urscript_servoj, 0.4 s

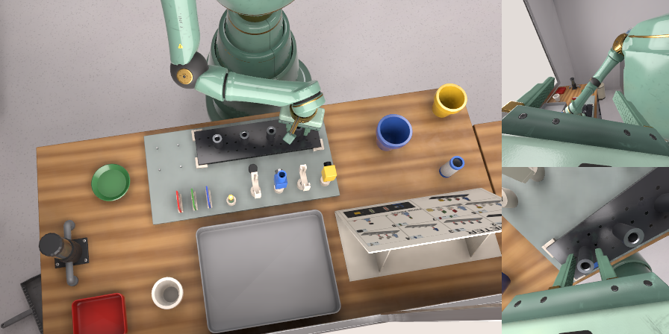R joints 38 22 -54 88 77 -114 -50, 434 -139 58, 0 -1 -100, -71 -70 1, 37. L joints 51 41 -25 109 -69 86 -97, 381 103 523, -26 -96 -7, -87 26 -42, 110. Torso joints 412. Base. Camera 794 -536 1367, -25 17 -96, 54 84 1
servoj([0.6623, 0.3895, -0.9441, 1.5369, 1.3442, -1.9862, -0.8694]) # right
rq_move(168) # right
servoj([0.8975, 0.7213, -0.4396, 1.9090, -1.2062, 1.4942, -1.6974]) # left
rq_move(0) # left
set_torso([0.412])
set_base([0.000, 0.000, 0.0000])

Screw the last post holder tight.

servoj([0.7105, 0.4211, -1.0262, 1.5373, 1.3707, -1.9224, -1.8103]) # right
servoj([0.8952, 0.7216, -0.4402, 1.9079, -1.2064, 1.4951, -1.7008]) # left
set_torso([0.413])
